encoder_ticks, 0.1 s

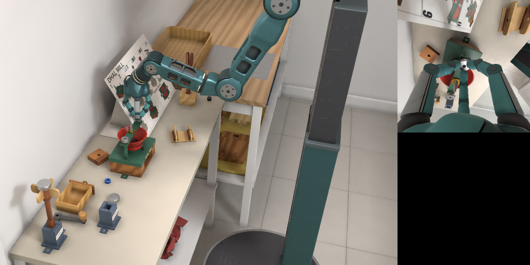R joints -4 17 91 -10 -68 -166, 541 14 172, 1 0 -100, -98 18 -1, 15, tips 0 -16 152, 13 8 153, -14 8 153. Torso joints 837. Base. Camera -31 1494 1229, 18 -79 -58, -97 -25 4
2002,2239,3083,1935,1269,164,15,0,-16,152,13,8,153,-14,8,153,837,0,0,2048

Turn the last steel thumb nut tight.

1957,2270,3018,1734,1188,500,14,0,-16,152,13,8,153,-13,8,152,836,0,0,2048
